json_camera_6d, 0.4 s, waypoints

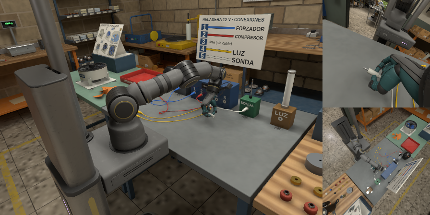R 240 44 1036, 26 95 16, -89 30 -35, 3, tips 15 27 90, 16 48 91, 5 37 54. Base. Camera 573, -9 -89 -46
{"arm": {"position": [0.240, 0.044, 1.036], "rotation": [0.377, 0.050, -0.925, -0.888, 0.303, -0.346], "gripper": 0.003, "thumb": [0.015, 0.027, 0.090], "index": [0.016, 0.048, 0.091], "middle": [0.005, 0.037, 0.054]}, "base": [0.000, 0.000, 0.000]}

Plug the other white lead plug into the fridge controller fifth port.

{"arm": {"position": [0.256, 0.020, 1.056], "rotation": [0.746, -0.093, -0.659, -0.537, 0.501, -0.679], "gripper": 0.000, "thumb": [0.015, 0.031, 0.089], "index": [0.016, 0.044, 0.089], "middle": [0.005, 0.037, 0.054]}, "base": [0.000, 0.000, 0.000]}
